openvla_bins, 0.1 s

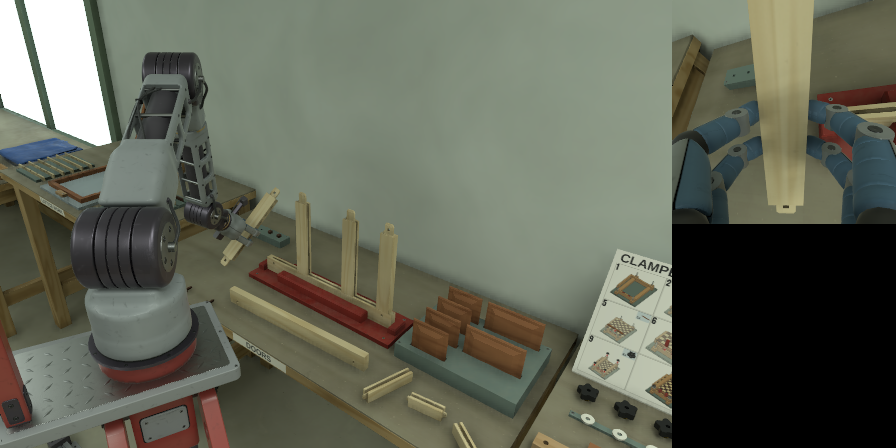R -277 23 1536, 26 21 94, 77 54 -34, 33, tips 19 -24 146, 18 24 146, -18 24 146, -18 -25 146. Base. Camera 872, 1 -89 -45

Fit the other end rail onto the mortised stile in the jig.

135 125 121 139 141 114 36 128 128 128 128 128 128 128 128 128 128 128 128 128 128 128
